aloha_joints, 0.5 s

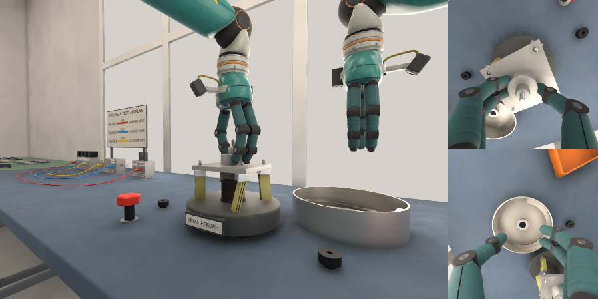R joints 122 64 -78 85 105 -97 -103, 561 -194 152, 0 -1 -100, -89 46 -1, 54, tips 0 -36 145, 12 35 146, -12 35 146. L joints 143 39 -111 72 -52 77 85, 568 32 127, 0 -1 -100, 84 54 0, 40, tips 0 29 145, 12 -28 146, -12 -28 146. Torso joints 397. Base. Camera 187 9 144, 99 10 -2, 10 -99 0
[2.488, 0.675, -1.935, 1.261, -0.912, 1.342, 1.478, 0.31, 0.000, 0.029, 0.145, 0.012, -0.028, 0.146, -0.012, -0.028, 0.146, 2.137, 1.110, -1.362, 1.487, 1.826, -1.693, -1.800, 0.42, 0.000, -0.036, 0.145, 0.012, 0.035, 0.146, -0.012, 0.035, 0.146, 0.397, 0.000, 0.000, 0.000]

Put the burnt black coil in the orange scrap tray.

[2.521, 0.685, -1.917, 1.230, -0.894, 1.402, 1.462, 0.19, 0.000, -0.004, 0.131, 0.012, -0.003, 0.137, -0.012, -0.003, 0.137, 2.140, 1.090, -1.360, 1.483, 1.825, -1.693, -1.782, 0.43, 0.000, -0.035, 0.145, 0.012, 0.035, 0.146, -0.012, 0.034, 0.146, 0.397, 0.000, 0.000, 0.000]
